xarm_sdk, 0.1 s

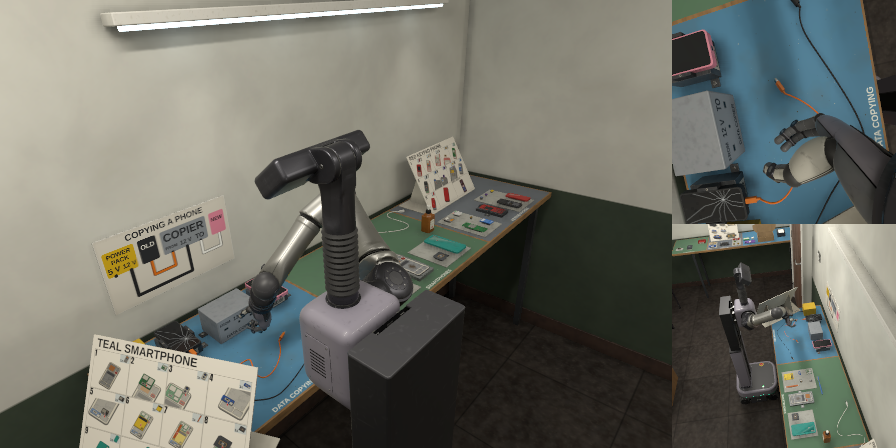R 457 -22 133, 83 29 -49, -36 -39 -85, 26, tips 12 20 104, 20 59 105, 5 58 105, -8 34 56. Base. Camera -450 508 917, 63 -64 -44, -72 -69 -5
arm.set_servo_cartesian([457.2, -22.2, 132.9, -119.8, -12.6, -63.6])
arm.set_gripper_position(273)
arm.move_thumb(12.0, 20.0, 104.3)
arm.move_index(19.9, 58.7, 105.0)
arm.move_middle(4.9, 58.2, 104.9)
arm.move_ring(-8.1, 33.7, 55.6)
base.move(0.0, 0.0, 0.0)

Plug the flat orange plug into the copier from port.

arm.set_servo_cartesian([453.8, -44.7, 119.7, -133.9, -17.0, -70.0])
arm.set_gripper_position(274)
arm.move_thumb(11.7, 19.9, 103.8)
arm.move_index(19.7, 59.4, 104.9)
arm.move_ring(-8.1, 33.8, 55.7)
